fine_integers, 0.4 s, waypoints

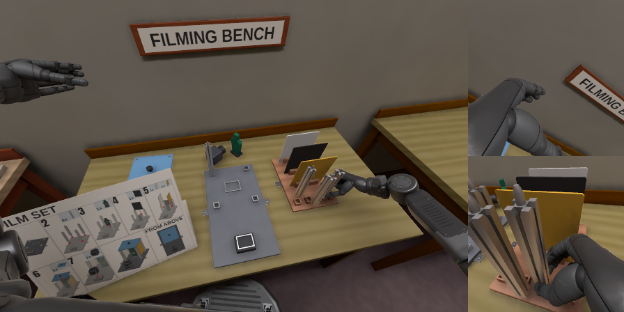R 452 -316 76, -17 62 -76, 97 25 0, 16, tips 14 29 125, 24 59 126, 7 60 125, -10 40 61, -21 40 55. L 454 386 496, 59 -73 -34, -74 -66 12, 96, tips 15 12 123, 21 -106 124, 4 -106 125, -13 -107 122, -28 -104 102. Base. Head 4 49. Camera 69 5 690, 65 5 -75, 7 -100 0
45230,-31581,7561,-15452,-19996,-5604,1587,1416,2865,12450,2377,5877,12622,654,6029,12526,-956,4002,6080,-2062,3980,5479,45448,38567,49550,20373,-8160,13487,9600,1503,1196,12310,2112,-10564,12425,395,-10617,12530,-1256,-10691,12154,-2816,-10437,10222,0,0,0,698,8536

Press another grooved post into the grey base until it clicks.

45284,-31571,11183,-15457,-20006,-5614,142,1573,4231,12090,2232,5101,12391,610,5537,12315,-949,4105,5736,-2062,3980,5279,45434,38568,49561,20367,-8158,13495,9600,1501,1195,12310,2112,-10563,12425,394,-10616,12531,-1257,-10692,12153,-2816,-10437,10222,-5,-10,-1,698,8536
